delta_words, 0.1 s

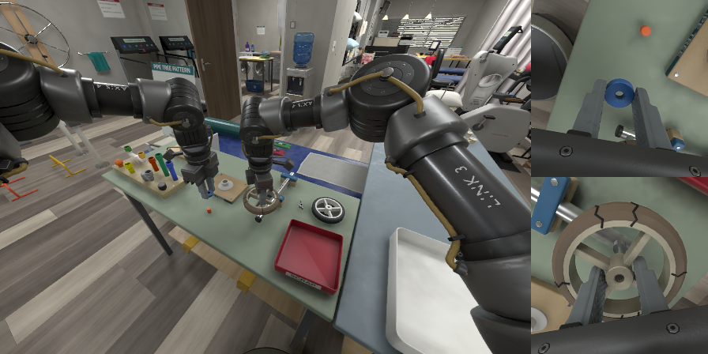R -14 431 421, 0 100 0, 25 0 -97, 29. L -184 395 413, 0 100 -1, 30 0 95, 28. Base. Head -3 39. Camera 552, 0 63 78, 100 0 0

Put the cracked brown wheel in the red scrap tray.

R right 1 up 40 near 1 close 29 L right 0 close 28
